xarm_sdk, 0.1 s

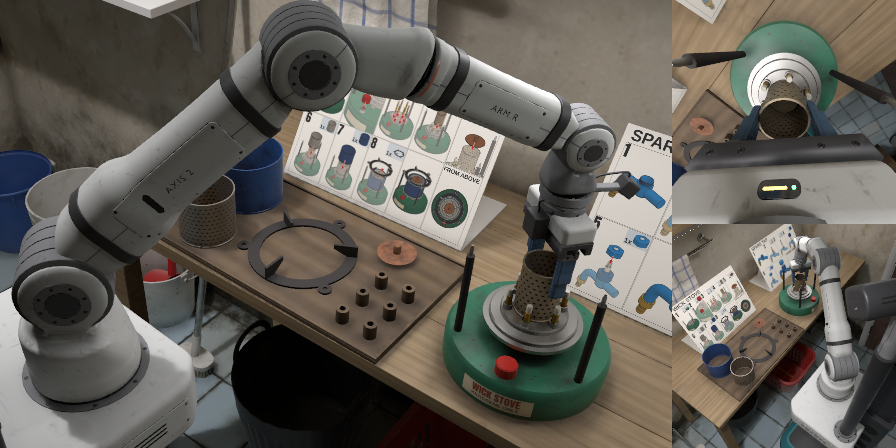R 561 -407 177, 0 0 -100, -58 -81 0, 64. Base. Camera -295 -703 884, 63 50 -60, 64 -76 4
arm.set_servo_cartesian([561.1, -406.5, 177.0, 179.9, -0.1, -35.5])
arm.set_gripper_position(495)
base.move(0.0, 0.0, 0.0)

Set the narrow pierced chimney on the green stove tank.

arm.set_servo_cartesian([560.8, -406.2, 176.9, 179.9, -0.1, -35.5])
arm.set_gripper_position(619)
base.move(-0.2, 0.0, 0.0)
